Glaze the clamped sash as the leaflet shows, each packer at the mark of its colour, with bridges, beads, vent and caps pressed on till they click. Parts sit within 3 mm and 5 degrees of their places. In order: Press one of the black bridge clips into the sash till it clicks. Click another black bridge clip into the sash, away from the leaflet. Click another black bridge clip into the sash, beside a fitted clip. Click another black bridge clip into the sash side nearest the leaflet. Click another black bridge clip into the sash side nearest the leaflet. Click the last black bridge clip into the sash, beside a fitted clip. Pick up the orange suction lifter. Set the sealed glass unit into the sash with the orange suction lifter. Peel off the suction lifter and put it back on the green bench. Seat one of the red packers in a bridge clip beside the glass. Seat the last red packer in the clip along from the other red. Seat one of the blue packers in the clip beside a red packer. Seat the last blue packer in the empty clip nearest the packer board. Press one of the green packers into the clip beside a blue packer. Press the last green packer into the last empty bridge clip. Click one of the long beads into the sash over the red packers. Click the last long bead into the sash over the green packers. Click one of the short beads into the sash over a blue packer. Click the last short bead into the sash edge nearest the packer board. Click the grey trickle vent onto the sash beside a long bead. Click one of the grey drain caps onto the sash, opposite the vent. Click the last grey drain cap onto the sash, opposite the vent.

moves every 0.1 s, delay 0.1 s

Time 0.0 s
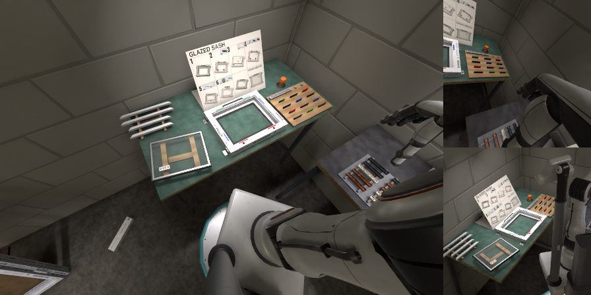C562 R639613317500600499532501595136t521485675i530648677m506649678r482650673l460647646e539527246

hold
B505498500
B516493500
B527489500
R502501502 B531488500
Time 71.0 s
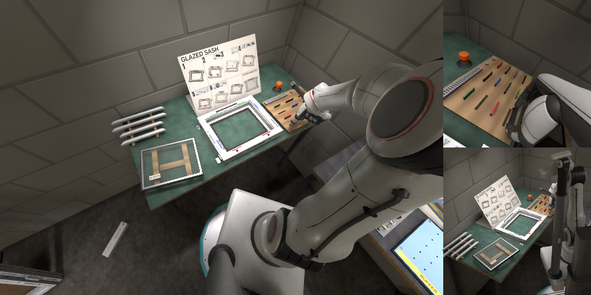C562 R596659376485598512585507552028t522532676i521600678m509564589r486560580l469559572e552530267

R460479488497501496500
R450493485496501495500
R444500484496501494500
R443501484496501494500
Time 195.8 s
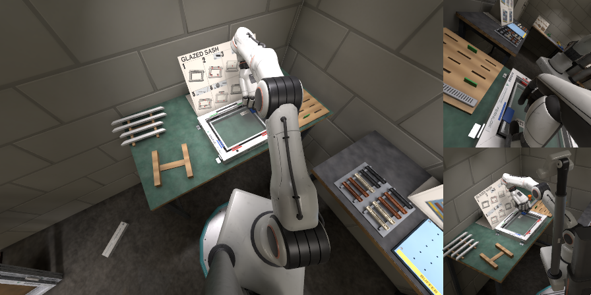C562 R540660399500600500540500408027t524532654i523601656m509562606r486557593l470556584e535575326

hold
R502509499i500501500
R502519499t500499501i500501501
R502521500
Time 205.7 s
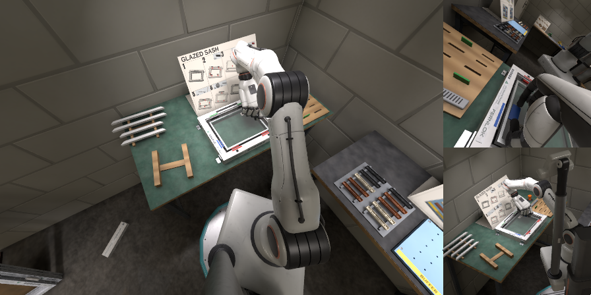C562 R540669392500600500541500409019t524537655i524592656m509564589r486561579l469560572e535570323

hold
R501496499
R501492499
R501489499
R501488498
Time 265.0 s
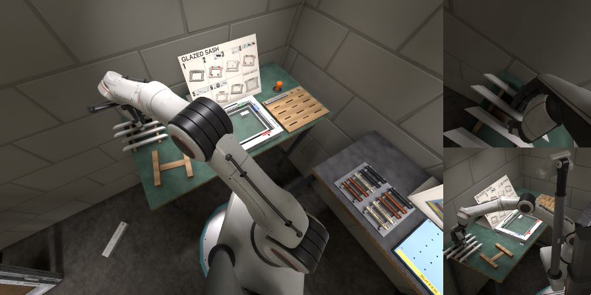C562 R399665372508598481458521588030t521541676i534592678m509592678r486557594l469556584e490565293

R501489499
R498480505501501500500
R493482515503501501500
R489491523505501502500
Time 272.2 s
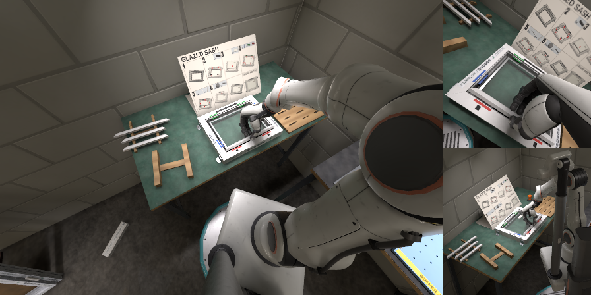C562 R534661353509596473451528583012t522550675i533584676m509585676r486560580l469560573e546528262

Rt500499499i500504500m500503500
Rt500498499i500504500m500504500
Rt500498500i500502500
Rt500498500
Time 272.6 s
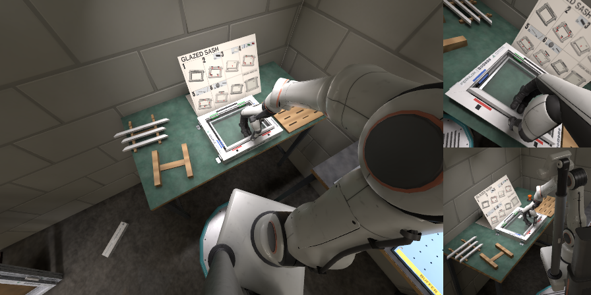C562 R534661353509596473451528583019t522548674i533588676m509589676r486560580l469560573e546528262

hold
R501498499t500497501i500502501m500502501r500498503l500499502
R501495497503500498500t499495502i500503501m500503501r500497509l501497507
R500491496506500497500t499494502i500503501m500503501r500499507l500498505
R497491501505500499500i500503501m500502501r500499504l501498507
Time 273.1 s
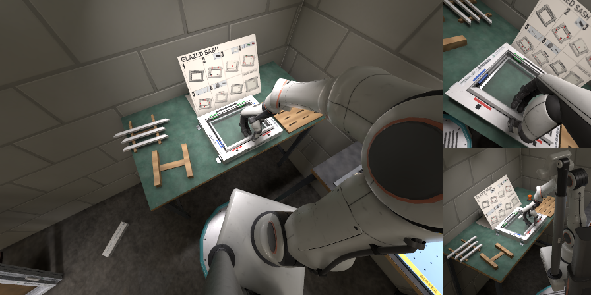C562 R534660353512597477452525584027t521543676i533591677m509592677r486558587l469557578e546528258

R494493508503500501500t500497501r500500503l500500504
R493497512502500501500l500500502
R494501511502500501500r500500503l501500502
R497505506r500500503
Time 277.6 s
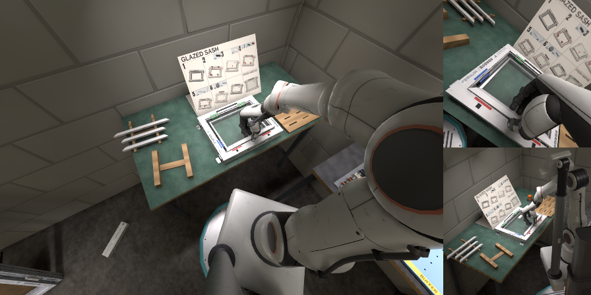C562 R534660353513597479449525583017t521545677i534585678m509584678r486558582l469558574e546528258

R500491498497504498500
Ri499492497r500502499l500501499
hold
hold
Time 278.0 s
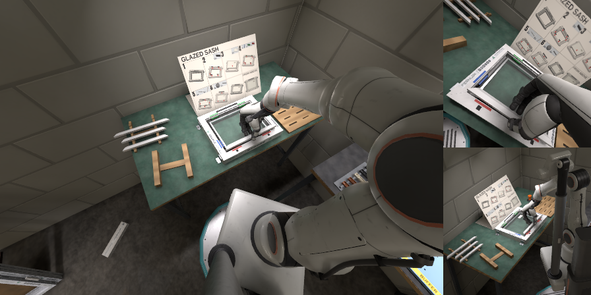C562 R534658353514596476453528584017t521545677i534584678m509584678r486560580l469559573e546528257

hold
R499502500499499502500
R499506501499498503500
R500508500499499502500
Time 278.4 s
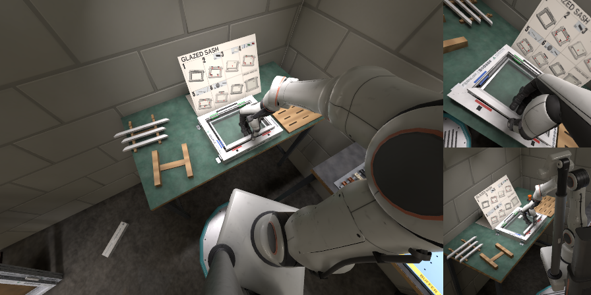C562 R533659353512596475451528583017t521545677i534584678m509584678r486560580l469560573e546528259

R501507499
R503503500
R504501501
hold
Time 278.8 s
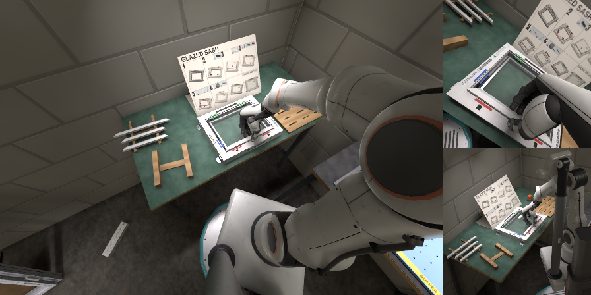C562 R534661353511596474451528582017t521546677i534584678m509584678r486560580l469560573e546528262

hold
hold
hold
R502500499t502513496i499494498m499494497r500501499
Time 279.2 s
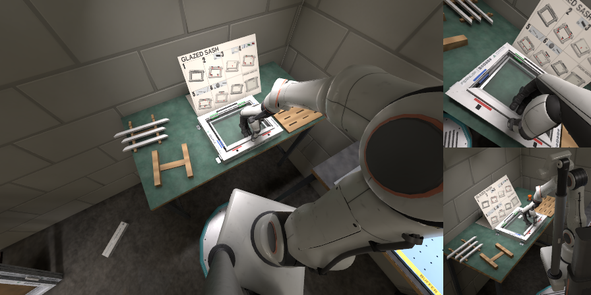C562 R534661353511596474451528583017t521545677i534584678m509584678r486560580l469560573e546528262

Rt501504499i500498499m500498499
Rt500499500i500501500m500501500r500499500
Ri500502500m500501500r500499500
Rt499499500i500502500m500502500
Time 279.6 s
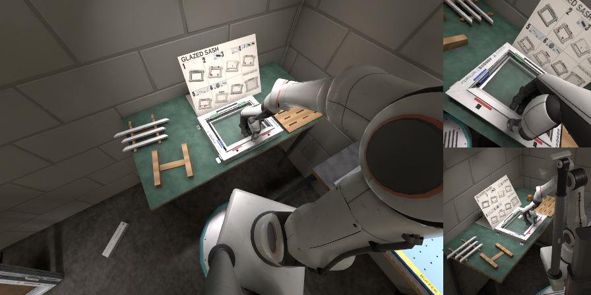C562 R534661353511596475451528582021t522544677i534586678m509586678r486560580l469560572e546528261

Rt500498500i500502500m500502500
Rt500495500i500505500m500507500r500499502l500499502
Ri500506500m500507500r500498506l501498505
Rr500499505l502496506
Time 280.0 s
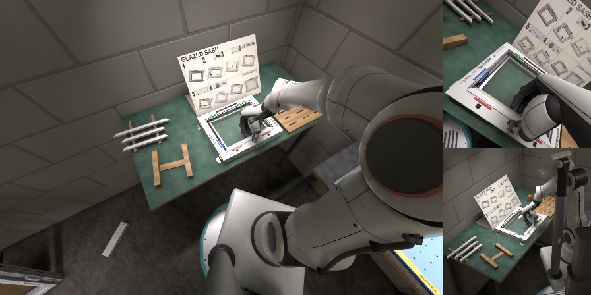C562 R534661353511596474451528583030t521540677i534591678m509591678r486559582l469558575e546528262

Rt500500499r500499509l501498507
R500498499i499501500l500500505
R500495496503501499500r500499506l500500504
R500492495505501499500
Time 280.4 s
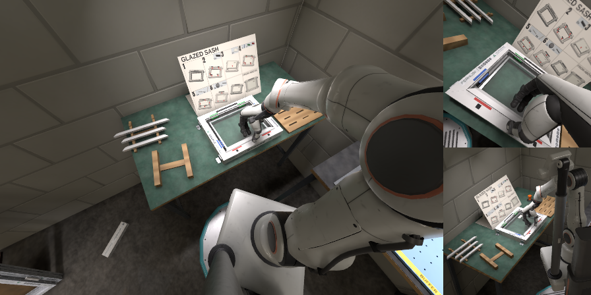C562 R534661353512596476451527583032t522540676i533593678m509593678r486557591l469556582e546528259

R497491500504501500500r500500502l501500502
R495492508503501501500l501500502
R494497511502500501500
R494501511r500500501l500499501
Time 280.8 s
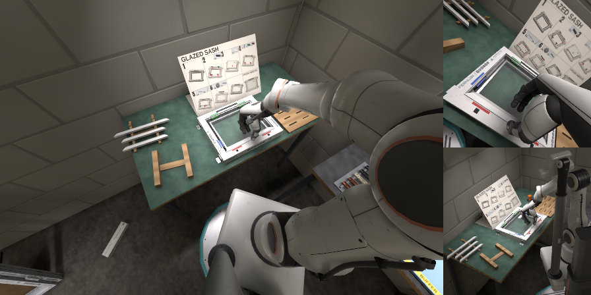C562 R532658356511598481452522585032t522540676i533593678m509593678r486557593l470556584e546528257

R497505507501500501500
R499508502
R500508499
R501506499
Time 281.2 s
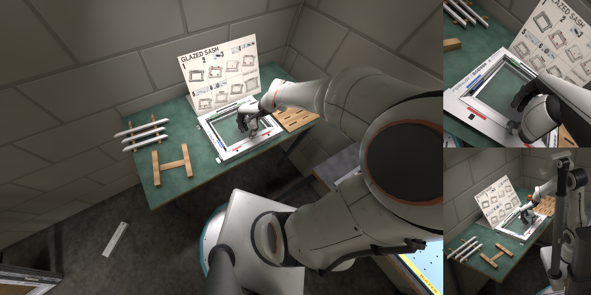C562 R531661358510598481452521585033t521539676i533593678m509593678r486557594l470555585e545528261

hold
R501504498
hold
Rt499502501
R500502498
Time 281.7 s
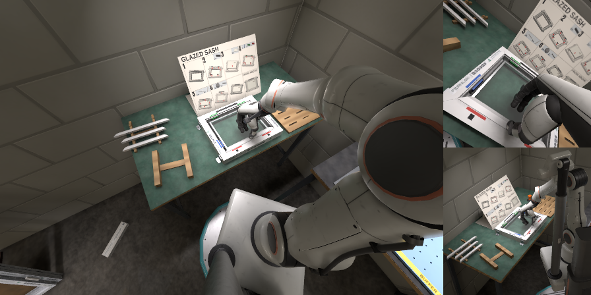C562 R531661358510598481452522585033t522539676i533593678m509593678r486557594l470555585e545528262

R498490498
R492478499
R473477502502500501500
R454487504501501501500t500500499i500499500m500499500
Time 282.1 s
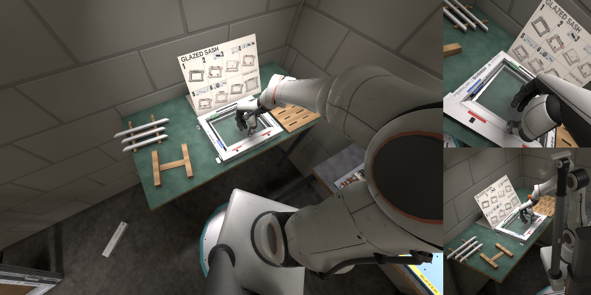C562 R525654358510598482452520585031t521541677i533593678m509593678r486557594l470555585e545528257

R444495505501501500500
R441498505501501501500
R441499505502501502500t500499500
R441499505502502502500
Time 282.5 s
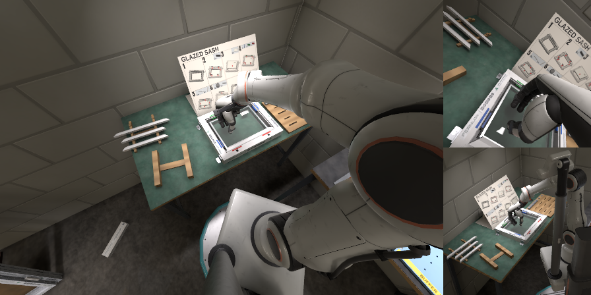C562 R500653361510598483454519586030t521541676i533592678m509593678r486557594l470555585e541528261

R441499505
R441498505502501502500
R442499505502501502500
R441499505502501503500
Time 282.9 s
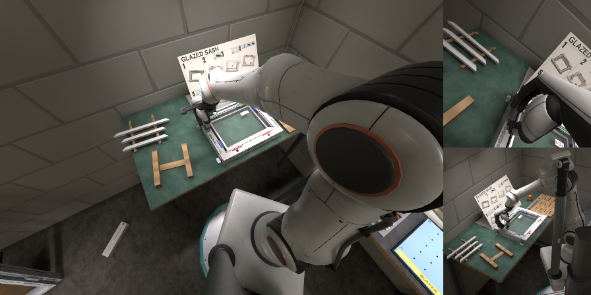C562 R474653364509598485455518588031t521540676i533592678m509592678r486557594l470555585e533531269

R440499505
R442498505502502502500
R443498506
R441499506502501502500
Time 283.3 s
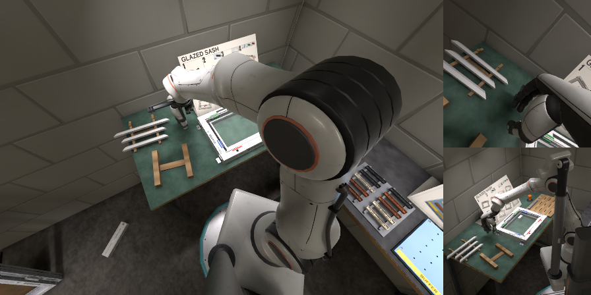C562 R448653367507599486457516589031t521540676i533592678m509592678r486557594l470555585e521536277

R443499505502501502500
R442499505502502502500
R441499506
R442499506502501502500
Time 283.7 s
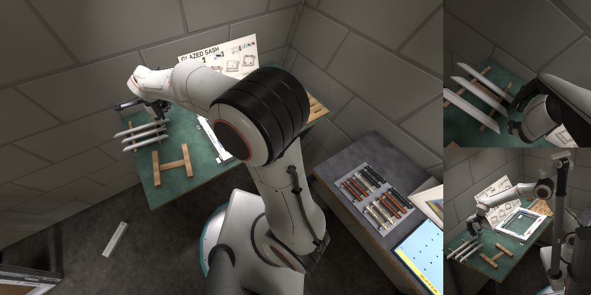C562 R422653370506599488459514590031t521540676i533592678m509592678r486557594l470555585e507545284

R445501505502501502500
R451504504502501502500
R464510503
R479513502
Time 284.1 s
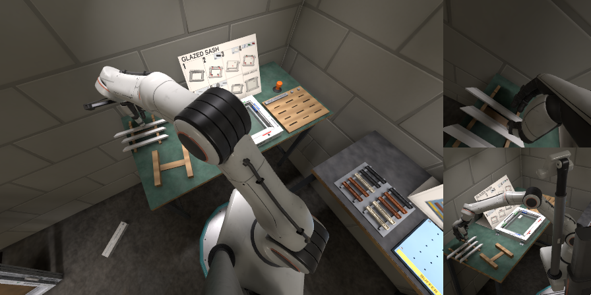C562 R401655372505599489460512591031t521540676i533592678m509592678r486557594l470555585e494557289

R491509502
R499502501501501501500
hold
hold
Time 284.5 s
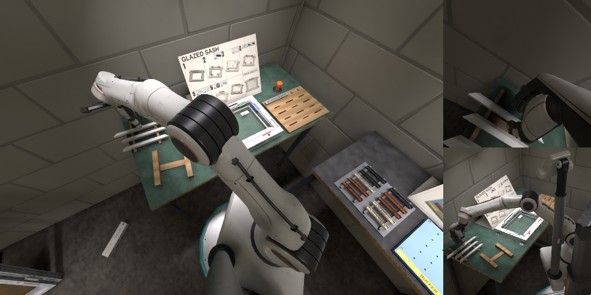C562 R398658372505599490461511591031t521540676i533592678m509592678r486557594l470555585e492559289

R501510501499499500500
R501519503497499499500
R501523503496500498500
R500518503496500499500t500502500i500498500m500497500
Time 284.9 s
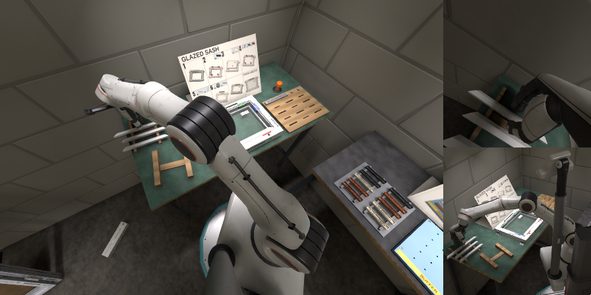C562 R398665373506599486460515590031t521540676i533592678m509592678r486557594l470555585e490563292

R501511501t500508500i500492500m500492500
Rt500501500i501500500m500499500
R501498499500500500500t501506499i500498499m500498499r500500498l501500498
R500498499t500499500i500496500m500499500r499500500l501500500
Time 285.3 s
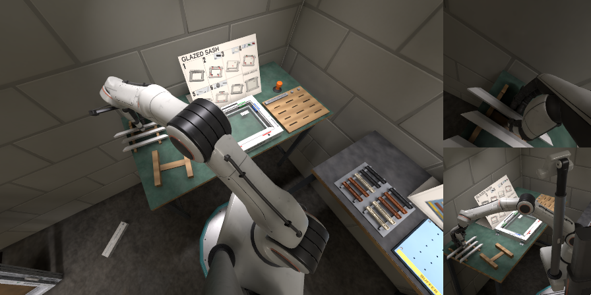C562 R398668373507598484460518590023t521544676i534589678m509589678r486557594l470555584e489566294

Rt500499500i500496500m499500500
Ri500500501m500501500r500500501l500500501
Rt501505499i499500499m500498499r500500499l500500499
Rt501511497i499497498m500495498r500500496l500500496
Rt501515496i499494498m499493498l501501496
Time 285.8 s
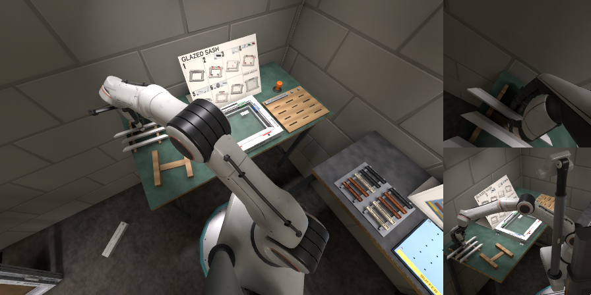C562 R398668373507598484460518590020t521545676i533587678m509587677r486557593l470555584e489566294

Rr500500496l501501496
Rt501511497r500500496l501501496
Rt501511497i499494498m500494498r500501496
Rr500501496l501501497
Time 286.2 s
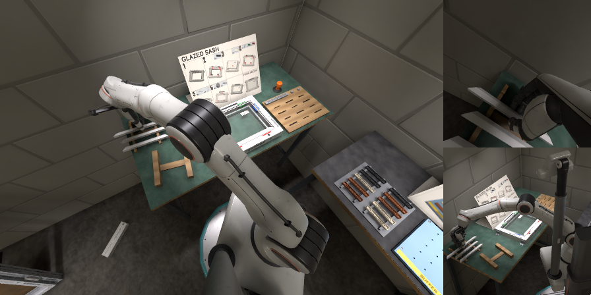C562 R398667373507598484460518590017t521548675i533587678m508586677r486557587l470556579e489566294

R501497499r500501496l500501497
R501482499
R504466499500502500500r500501496l500501497
R517460497500509500500i500498500
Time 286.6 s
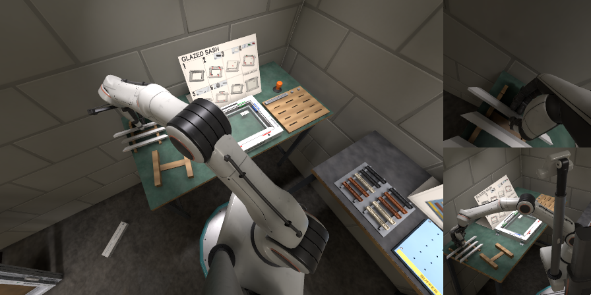C562 R398663373507598484460517590004t522556673i532582676m509582676r486558583l470558575e491563292

R532466494499519500500t500503500i500499500m500499500r499502498l500501498
R500500499500499500500t499490504i501505502m500503502r500499513l501497511
Rt499489504m500504503
Rt500497501i501501501m500500501r500499509l501498508
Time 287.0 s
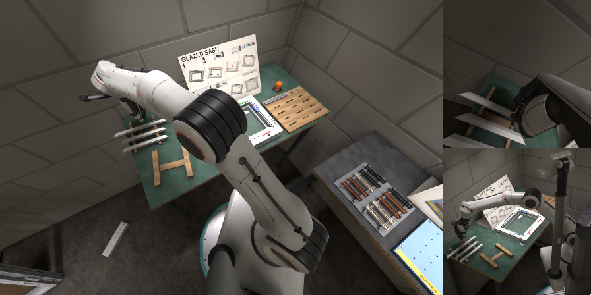C562 R400656373505599484465517592007t522554675i533583677m508582677r486557588l470556579e491561292

R501496500t501509498i500495499m500495499r499501497l500501498
Rt501514496i499492498m500493497r500500496l501500496
Rm500495498r500500497l501500497
R497506501500499500500t500502499i500499499m500499499
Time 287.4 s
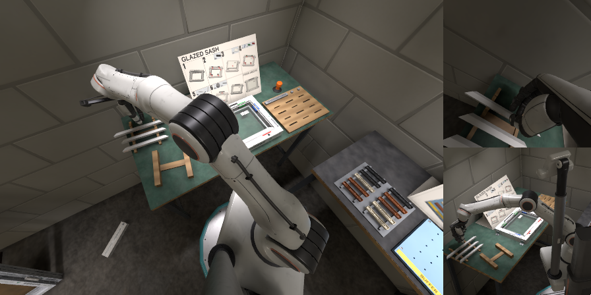C562 R400656373506598484465517592000t522561673i533579676m508578676r486557589l470556580e492561291

R493513502500497500500t500494502i500503501m500503501r500500502l500500502
R493518502500497500500t499483504i501510502m500512503r500500503
R496517501500498500500t499480503i501513502m500515502l499500504
R499516500t499485502r500500503l500500503
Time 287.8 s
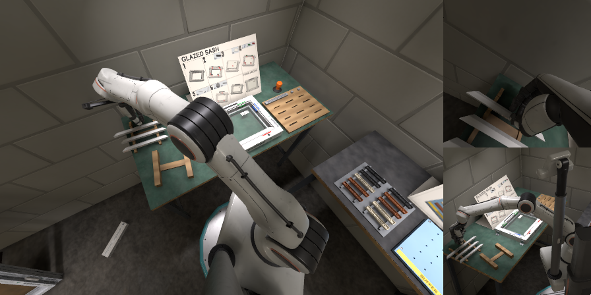C562 R398662374507598484462518591012t522551676i533585677m509585677r486557591l470556582e489565293

R501516500
R501511499
R501503499
hold
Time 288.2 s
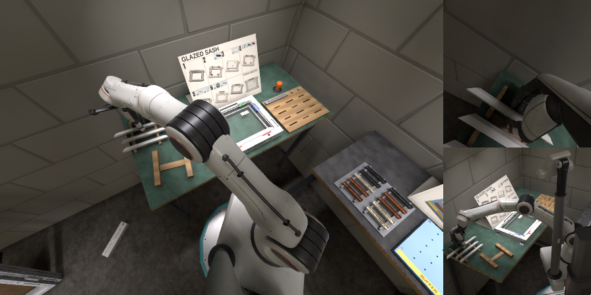C562 R398668374507598483461518590030t521540677i534592678m509593677r486557594l470556585e488567294

hold
hold
Rt500505500i500496500m500497500
Rt500506500i500491500m500491500
Rt500506500i500495500m500490501
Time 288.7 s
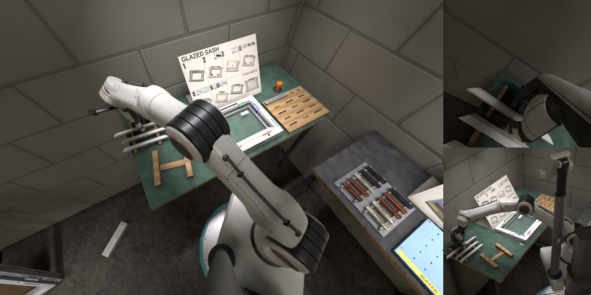C562 R398668374507598484461518590026t521543677i534590678m509591678r486557594l470556585e489567294

Rt500505500i500494500m500496500
Rt500503499i499498499m500501499
Rt501509497i499496499m500499498r500500498l500500498
Rt501514496i499494498m500495498r500500496l501500496
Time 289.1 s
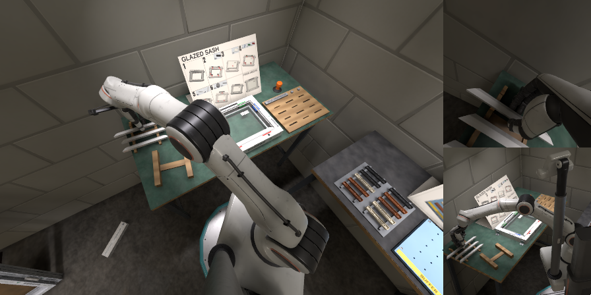C562 R398668374507598484461518590020t521545677i534586678m509587678r486557594l470556585e489567294

Rt502515495i499493497m500493497r500500496
Rt502514496i499492497m500492497r500500496l501501496
Rr500500496l501501496
Rr500500496
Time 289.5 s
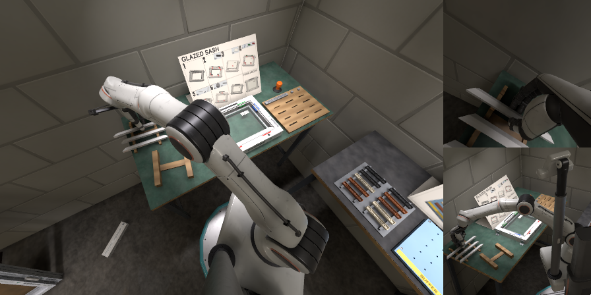C562 R398668374507598484461518590017t521547676i534586678m509586677r486557589l470556580e489567294

Rr500501496l500501497
Ri498492498r499501496l500501497
hold
Rr499501496l500501497
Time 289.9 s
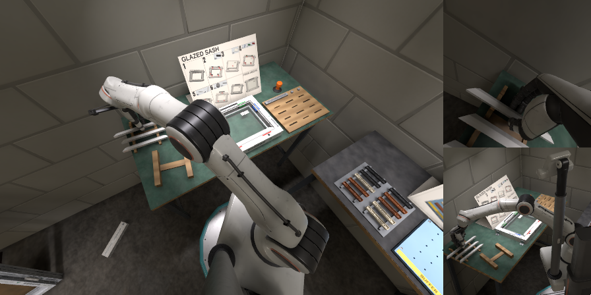C562 R398668374507598484461518590017t521547676i534586678m509586677r486558583l470558575e489567294

R501495500
R501481500
R504466498500501500500r500502499l500501499
R514460495500507500500
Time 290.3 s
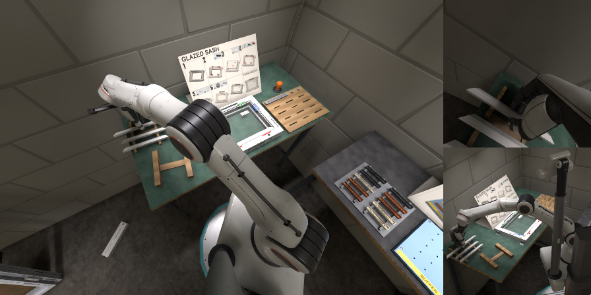C562 R398663374507598484461518591017t521547676i534586678m509586677r486558580l469558573e490564293

R527464492500515500500
R542478488499523500500r500502499
R554492484498529499500
R559499482498533498500
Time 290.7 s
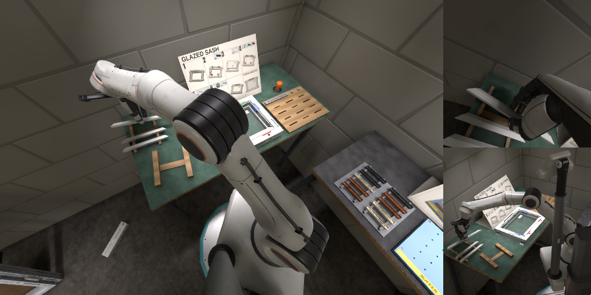C562 R411651370501598482487518598017t521547676i534586678m509586677r486561580l469559572e500550285

R560500483498534498500
R560500484498533498500
R559501486497533498500
R557501489497534498500
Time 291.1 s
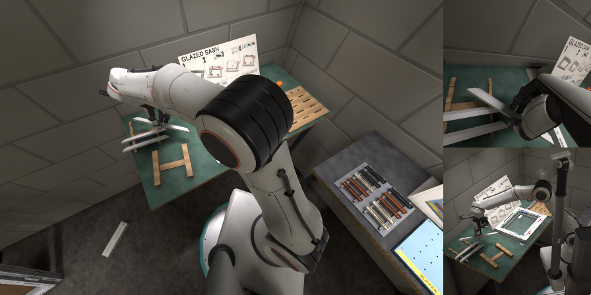C562 R436650363490598482536520591017t521547676i534586678m509586677r486561579l469559572e510541279

R557501492497535499500
R555500496498535499500
R552501500498534499500
R548501504498534499500
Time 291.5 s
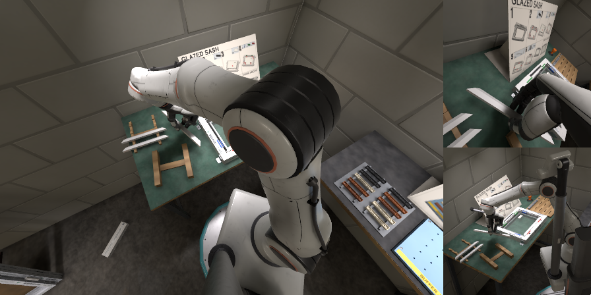C562 R460650360480597488577523560017t521547676i534586678m509586677r486561579l469559572e518537277

R547501507498535499500
R545501510498535499500
R542501514498534500500
R539500518498534500500
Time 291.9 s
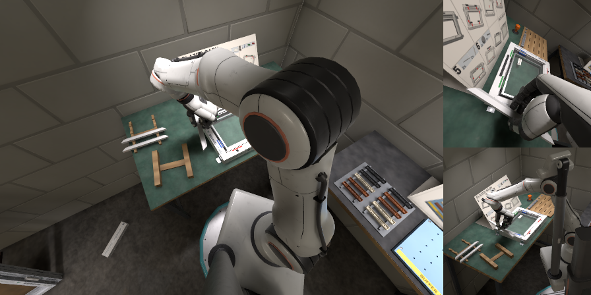C562 R479650365475597498596525512017t521547676i534586678m509586677r486561579l469559572e521538282

R536500522499534500500
R535500526500535500500
R533500528500535501500
R531500530500534501500
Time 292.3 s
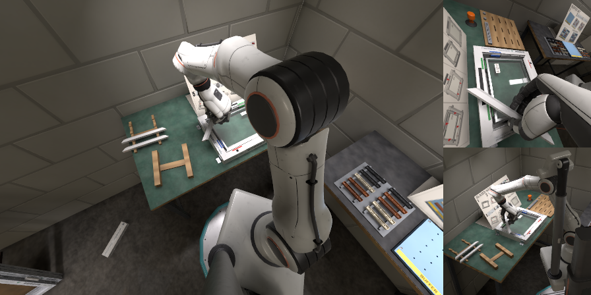C562 R494650375476597511589526462017t521547676i534586678m509586677r486561579l469559572e524542292

R530501531500533501500
R529504530501533501500
R526509527501529501500
R517516518501519501500
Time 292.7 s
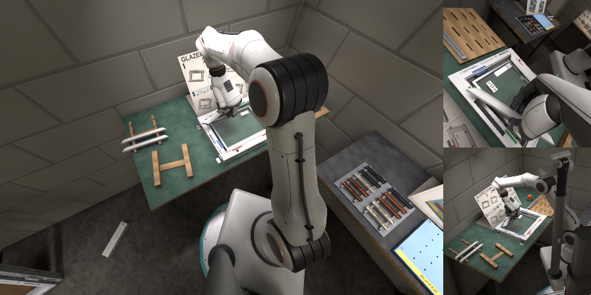C562 R508652390484596521558527423017t521547676i534586678m509586677r486561579l469559572e527551306

R508517508501509500500
R503509501
hold
R500498499501500501500
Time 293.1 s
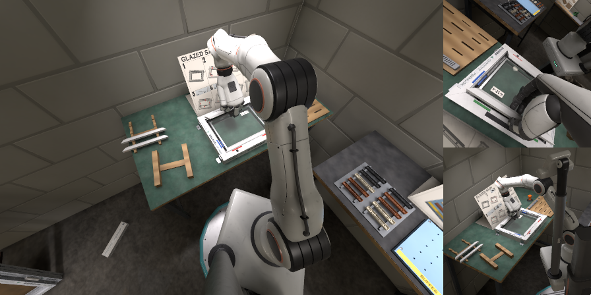C562 R511658393487596523547527416017t521547676i534586678m509586677r486561579l469559572e528554309

R500498499
hold
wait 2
R500499498
hold
